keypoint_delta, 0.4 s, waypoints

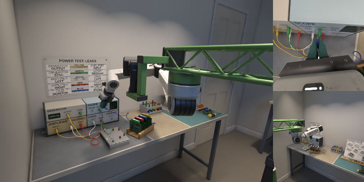R -226 364 1014, -37 86 35, 69 0 73, 11. Base. Camera 548, 1 24 97, 100 -4 0

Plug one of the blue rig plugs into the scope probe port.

R444546451512479555503479532 B500500500
